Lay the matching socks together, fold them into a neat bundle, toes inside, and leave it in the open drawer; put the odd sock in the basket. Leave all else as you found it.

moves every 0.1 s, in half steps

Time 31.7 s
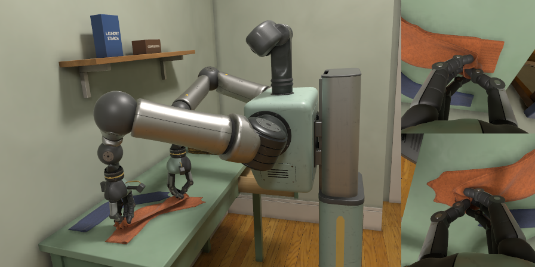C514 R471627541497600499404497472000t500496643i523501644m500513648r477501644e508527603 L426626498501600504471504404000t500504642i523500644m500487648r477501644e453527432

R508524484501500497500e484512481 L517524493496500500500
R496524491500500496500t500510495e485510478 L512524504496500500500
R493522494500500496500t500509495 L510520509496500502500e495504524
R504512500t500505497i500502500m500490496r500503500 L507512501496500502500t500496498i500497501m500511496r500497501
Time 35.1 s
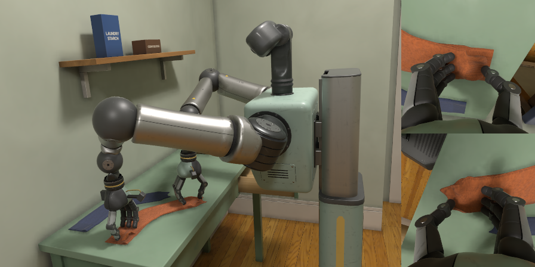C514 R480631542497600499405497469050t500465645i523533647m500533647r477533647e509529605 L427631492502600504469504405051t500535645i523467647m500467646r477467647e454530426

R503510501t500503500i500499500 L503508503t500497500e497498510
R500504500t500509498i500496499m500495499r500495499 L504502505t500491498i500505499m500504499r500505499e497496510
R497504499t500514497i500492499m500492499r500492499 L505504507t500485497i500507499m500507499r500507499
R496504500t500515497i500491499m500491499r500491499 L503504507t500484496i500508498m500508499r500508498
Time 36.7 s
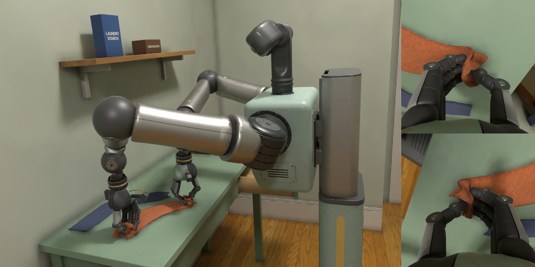C514 R476632541497600499405497469005t500491641i523511644m500513645r477511644e507531603 L429632496502600504469504405007t500509642i523488645m500485645r477489644e453529430

R498500501t500506498m500495499 L504498505t500493497r500504499
R497498499i500498500 L504496505i500504499m500507498
R498496501i500498500m500495499r500497499e500494496 Lt500493497
R500496500t500507498i500498500m500494499 L503494503r500502500
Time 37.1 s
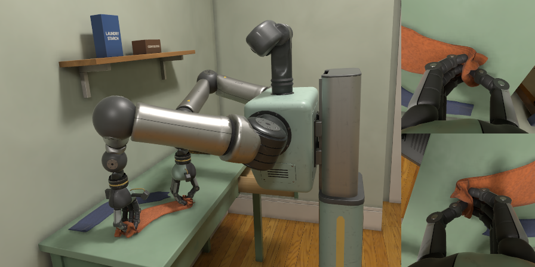C514 R475632541497600499405497469005t500491641i523509644m500513645r477510645e507530602 L429632497502600504469504405006t500509642i523491644m500485646r477491644e453529431

Ri500498500r500497499 L503494501t500493497m500508498r500502500
Ri500497499m500493498r500496499
R503498501t500507497m500492498
Lt500492497i500503499
Rt500508497
Ri500498500r500496499 Lr500502500
hold
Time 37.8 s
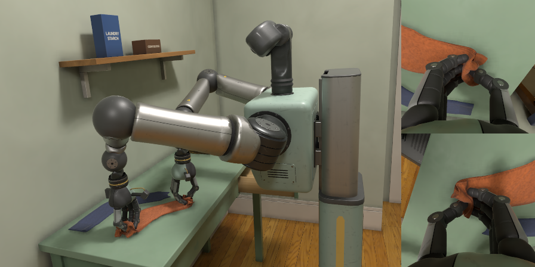C514 R475632541497600499405497469004t500492642i523508644m500513646r477509645e507529602 L429631497502600504469504405006t500508642i523492644m500485646r477492644e453529431

R499486498500498500500i500497500 L503498501504500500500m500509497
R491464495500496500500t500508496m500491497 L502498499510500498500t500492496r500502499
R481448490500492500500t500509496i500497499r500496499 L501496497516500496500
R472448485500488500500m500490497 L501496497517500495500r500502499
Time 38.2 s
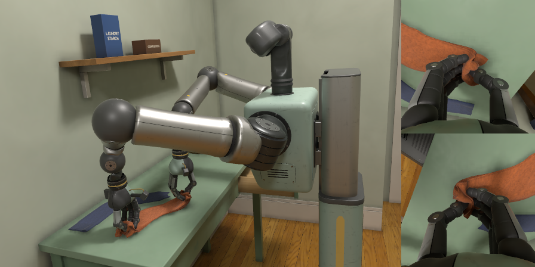C514 R472625540497600499406497466004t500492642i523506645m500514646r477507645e507526601 L429631497503599511469511406005t500508642i523492644m500485646r477493644e454531425

R466456481502486499500 L502496499517500493500
R461464479502484499500 L502496499517500493500
R457472479501484497500e486482456 L502496499517500495500
R452482476499482498500e482490451 L502496499517500495500t500492497i500503500
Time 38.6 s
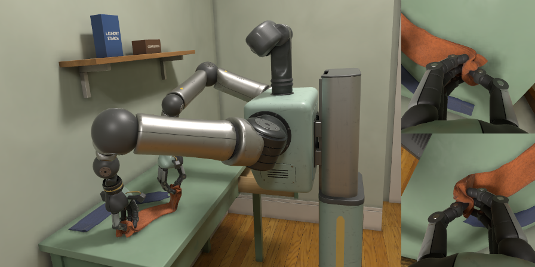C514 R464617535498600500410498456004t500492642i523506644m500514647r477507645e505521593 L429630497508597523470524408005t500508642i523492644m500485647r477493644e456534417

R451494475500480500500e480498450 L502496499514500497500
R454508478502480499500e477508449
R458520481502482499500e476516451 L503498501502500499500i500503499m500510497
R463530483500486500500e478522457 Lt500492497m500511497r500502500
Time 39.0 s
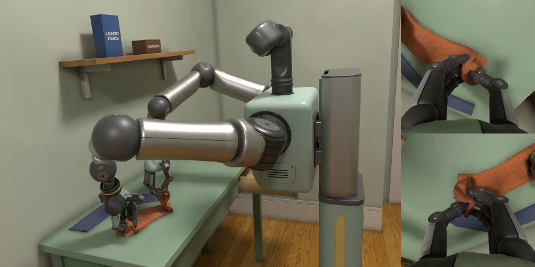C514 R453619529500600500418500443004t500492642i523506644m500514647r477506645e501522582 L429630497509595529470531410005t500507642i523493645m500485647r477493644e457536413

R472536485500490500500
R484538492500492500500i500498499 Lt500491496i500503499r500503499
R491530493t500507497i500499500m500491497r500498499 Li500504499m500512496
R493514494t500501500i500503501m500495498r500502500 Lr500503499
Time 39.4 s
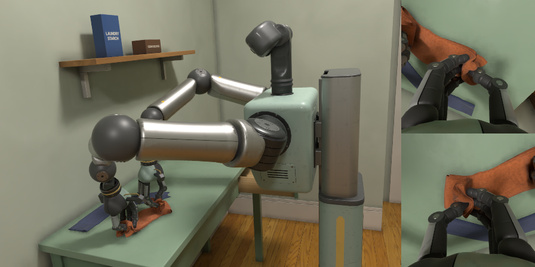C514 R448627527500600500422500438004t500492642i523506644m500514647r477506645e498527577 L429630497510595530470531410005t500507643i523493645m500485648r477494644e457536413

R493502494t500494502i500507502m500500499r500507501
R493500494t500489503i500510502m500503500r500510502
R495500493t500491502i500507501m500501499r500507501
R496500495t500490501i500507501m500504500r500506501 Lt500490496
